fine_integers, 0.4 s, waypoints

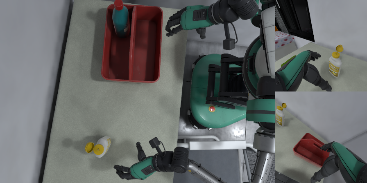R 457 -20 360, 0 0 -100, 100 0 0, 96, tips 15 -12 123, 21 106 124, 4 106 125, -13 107 122, -28 104 102. L 604 425 221, 50 -23 -84, -58 -81 -12, 96, tips 15 12 123, 21 -106 124, 4 -106 125, -13 -107 122, -28 -104 102. Camera 583 295 1098, 2 -13 -99, -99 -12 0
45680,-2043,36027,22225,22200,-1,9600,1492,-1201,12307,2112,10563,12425,393,10631,12533,-1256,10666,12163,-2816,10434,10224,60395,42511,22130,27931,-9562,8786,9600,1501,1201,12308,2110,-10571,12422,399,-10624,12529,-1255,-10690,12155,-2815,-10439,10221

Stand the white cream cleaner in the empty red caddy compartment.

45697,-2042,36018,22228,22205,-4,9600,1492,-1200,12307,2112,10562,12425,393,10631,12533,-1256,10666,12164,-2816,10434,10224,67956,43024,15918,28034,-2621,12111,9600,1500,1200,12308,2110,-10566,12424,399,-10619,12530,-1255,-10690,12154,-2815,-10438,10221
